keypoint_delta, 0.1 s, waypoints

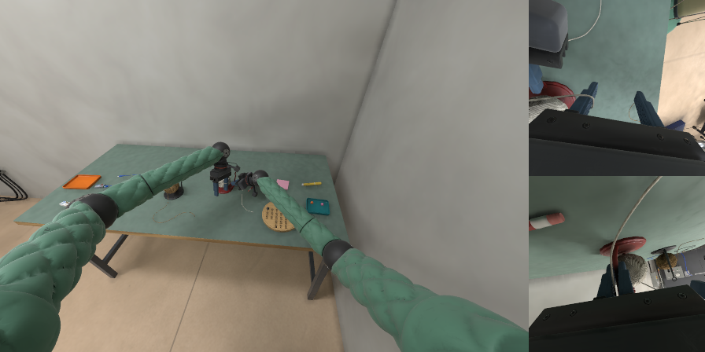R -175 734 799, -75 52 40, -49 -4 -87, 7. L -219 675 673, -7 94 -33, -43 -33 -84, 65. Camera 788, 0 65 76, 100 0 0

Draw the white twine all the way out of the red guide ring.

R500500500496500493504500507 L500490450496497492503503508
